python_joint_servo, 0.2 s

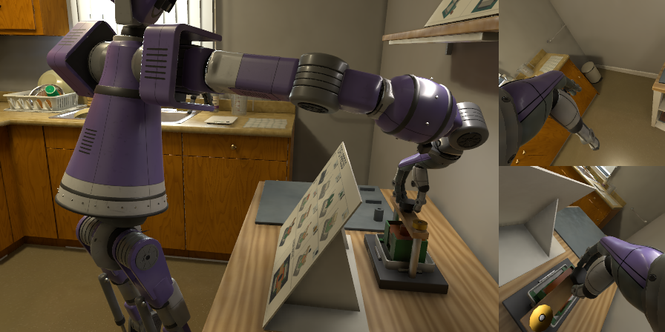R joints 90 91 -103 47 144 -82 -107, 265 -631 1025, 1 0 -100, 60 80 1, 39, tips 15 20 124, 24 73 126, 7 74 125, -10 41 66. L joints 51 44 -23 121 42 -101 37, 463 227 1122, 0 0 -100, -100 0 0, 96, tips 15 12 123, 21 -106 124, 4 -106 125, -13 -107 122. Torso joints 530. Base. Camera -619 -858 1356, 75 59 -29, 62 -79 2
right.servo_j([1.563, 1.581, -1.792, 0.823, 2.507, -1.429, -1.869])
right.gripper.move(0.039)
right.move_thumb(0.015, 0.020, 0.124)
right.move_index(0.024, 0.073, 0.126)
right.move_middle(0.007, 0.074, 0.125)
right.move_ring(-0.010, 0.041, 0.066)
left.servo_j([0.886, 0.765, -0.404, 2.103, 0.739, -1.758, 0.653])
left.gripper.move(0.096)
left.move_thumb(0.015, 0.012, 0.123)
left.move_index(0.021, -0.106, 0.124)
left.move_middle(0.004, -0.106, 0.125)
left.move_ring(-0.013, -0.107, 0.122)
torso.move(0.530)
base.move(0.000, 0.000, 0.000)

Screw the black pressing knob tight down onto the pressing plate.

right.servo_j([1.563, 1.597, -1.788, 0.848, 2.506, -1.406, -1.844])
right.gripper.move(0.030)
right.move_thumb(0.015, 0.024, 0.124)
right.move_index(0.024, 0.068, 0.126)
right.move_middle(0.007, 0.070, 0.125)
left.servo_j([0.885, 0.766, -0.404, 2.105, 0.740, -1.758, 0.654])
